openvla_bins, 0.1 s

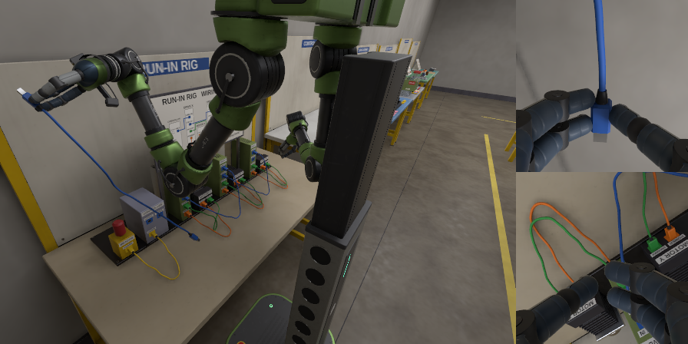R 142 -93 1376, -42 68 60, -83 -3 -55, 6, tips 0 -12 146, 12 11 146, -12 11 147. L -450 -149 519, -58 64 -50, 61 -6 -79, 11, tips 0 14 145, 12 -14 146, -12 -14 146. Base. Camera 843, 5 -87 -50

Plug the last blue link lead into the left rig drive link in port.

128 128 128 128 128 128 12 128 128 128 128 128 128 128 128 128 128 128 128 128 128 128 0 128 128 128 128 128 128 128 128 128 128 128 128
